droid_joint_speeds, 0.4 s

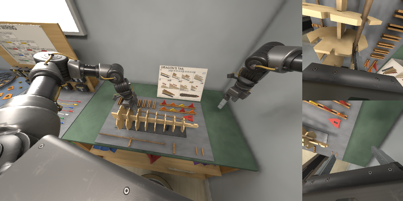R joints 110 18 -128 70 -66 29 -84, 640 -259 285, 0 0 -100, 71 -70 0, 110. L joints 92 48 -109 109 -61 0 68, 489 281 168, 3 -22 -97, 99 16 0, 11. Torso joints 883. Base. Camera 125 27 728, 63 23 -74, 34 -94 0

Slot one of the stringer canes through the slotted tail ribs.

[0.00, 0.00, 0.00, -0.01, 0.00, 0.00, 0.00, 0.00, 0.00, 0.00, 0.00, -0.01, 0.00, 0.00, 0.00, 0.80, 0.000, 0.000, 0.000, 0.000]
